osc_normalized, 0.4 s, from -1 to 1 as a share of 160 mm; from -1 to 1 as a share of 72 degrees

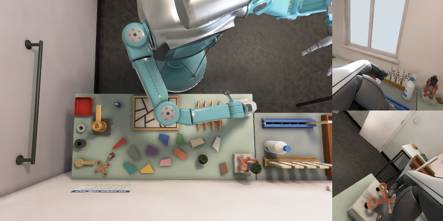R 508 136 46, 0 0 -100, 21 98 0, 8, tips 18 30 107, 18 62 108, 6 45 63. L 440 375 307, 38 -69 -62, -91 -41 -11, 96, tips 15 12 123, 21 -106 124, 4 -106 125. Base. Camera 496 -254 1111, -10 3 -99, 35 94 -1

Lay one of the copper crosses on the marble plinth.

[-0.005, 0.002, -0.010, 0.002, 0.003, -0.001, 1.00, 0.000, 0.000, 0.000, 0.000, 0.000, 0.000, 0.000, 0.000, 0.000, 0.000, 0.000, 0.000, 0.000, 0.000, 0.000, -1.00, 0.000, 0.000, 0.000, 0.000, 0.000, 0.000, 0.000, 0.000, 0.000, 0.000, 0.000, 0.000]
